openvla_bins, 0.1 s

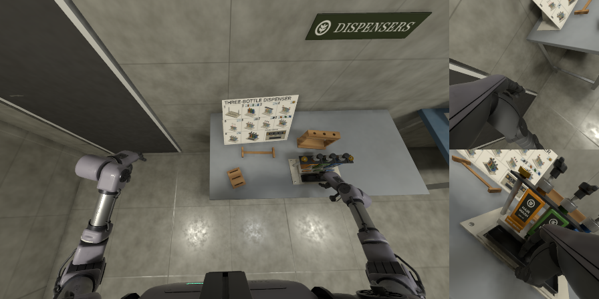R 559 186 882, -2 33 94, -14 -93 33, 18, tips 15 30 124, 22 63 125, 5 63 125, -11 40 64, -27 38 58. L -411 90 691, -22 56 80, -24 77 -60, 96, tips 15 12 123, 26 -105 124, 5 -106 125, -16 -106 122, -40 -102 103. Base. Camera 917, 0 -36 -93

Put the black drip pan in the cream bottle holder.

128 127 123 128 128 128 48 128 128 128 128 128 128 128 128 128 128 128 128 128 128 128 128 128 128 128 128 128 255 128 128 128 128 128 128 128 128 128 128 128 128 128 128 128 128 128 128
